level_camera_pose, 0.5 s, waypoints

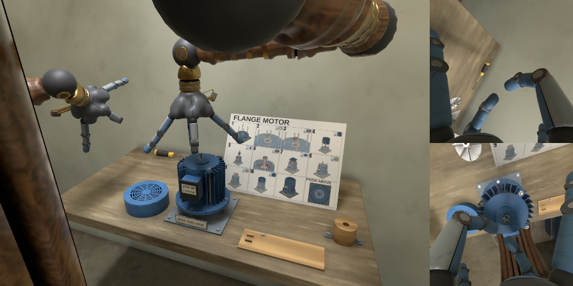R -73 333 741, 0 100 -2, 15 -2 -99, 24, tips 0 -22 163, 146 0 158, 0 22 163, -139 0 163. L -404 281 939, 5 57 82, -89 -34 29, 24, tips 0 22 163, 144 0 160, 0 -22 163, -146 0 157. Base. Camera 569, -1 39 92, 100 2 0
R482583435500600498515498401024t500500500i500500500m500500500r500500500 L399570485505557582411466529024t500500500i500500500m500500500r500500500 B500500500

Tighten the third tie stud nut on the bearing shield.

R480590452505600494526493404025i501500500r498500498 L399570485505557582411465529025i503500497
